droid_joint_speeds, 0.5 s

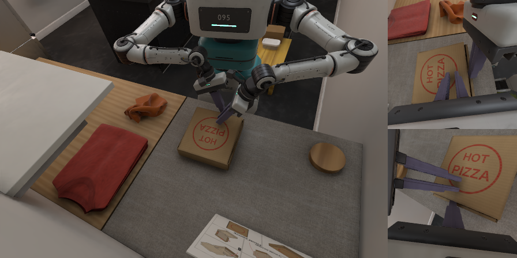R joints 83 25 -90 120 69 -67 94, 382 51 73, 19 41 -89, 10 -91 -40, 0. L joints 84 46 -87 112 93 -60 -29, 444 52 96, 10 -51 -86, -99 3 -13, 15. Torso joints 336. Base. Camera 955 175 770, -53 -26 -81, -29 95 -11

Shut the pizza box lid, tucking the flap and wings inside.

[0.27, 0.07, 0.12, 0.07, 0.67, -0.37, -0.12, 1.00, -0.09, 0.01, -0.05, 0.03, -0.11, 0.08, 0.01, 0.87, 0.000, 0.000, 0.000, 0.000]
